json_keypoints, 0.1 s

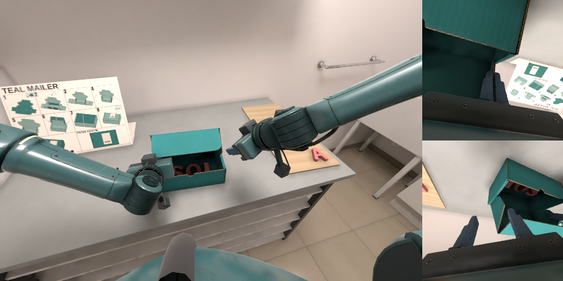R 453 -146 1033, 64 21 -74, -52 82 -21, 59. L 494 108 964, 89 5 -45, -7 100 -3, 2. Base. Head -9 41. Camera 112 -13 1360, 74 -11 -66, -15 -99 0
{"right": {"points": [376.0, -172.2, 1121.0, 473.7, -179.1, 1041.0, 432.2, -113.8, 1024.0]}, "left": {"points": [386.7, 101.6, 1018.4, 492.9, 118.9, 964.2, 494.5, 96.7, 964.8]}, "base": [0.0, 0.0, 0.000], "head": [-0.151, 0.720]}

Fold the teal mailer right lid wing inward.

{"right": {"points": [398.1, -176.4, 1153.0, 498.6, -188.5, 1068.9, 429.0, -109.6, 1043.8]}, "left": {"points": [387.6, 101.4, 1017.6, 493.2, 118.4, 962.2, 494.7, 98.5, 962.6]}, "base": [-0.1, -0.1, 0.000]}
